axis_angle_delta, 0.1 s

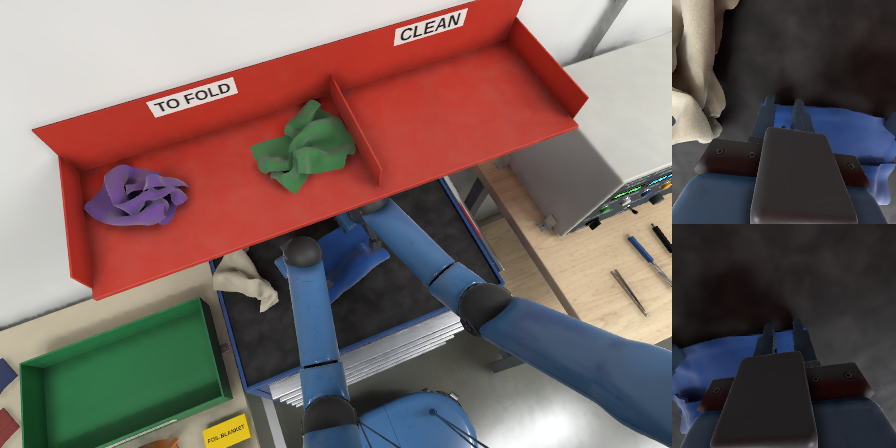R 691 -32 19, 34 10 -93, 28 -96 0, 26. L 635 143 20, 35 9 -93, 27 -96 1, 26. Base. Camera 238 157 991, 42 -14 -90, -37 -93 -2

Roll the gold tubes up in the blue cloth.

right position: 0.1 0.1 -0.5; gripper: 2.3
left position: 0.1 0.0 -0.2; rotation: 0.45 0.89 0.00 0.5; gripper: 2.3
base: 0.0 0.0 0.0
